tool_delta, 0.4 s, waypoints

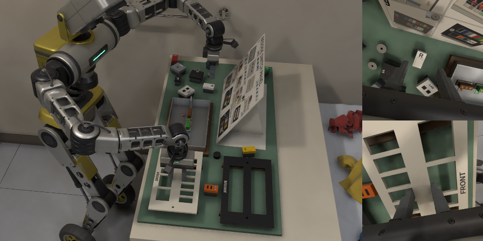R -3 1247 1075, 0 100 0, -99 0 11, 32. L 144 1182 1613, 0 100 0, -12 0 -99, 55. Base. Camera 1311, 1 67 74, 100 -1 0

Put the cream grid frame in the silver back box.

R439498457500500500468 L500500500 B500500500
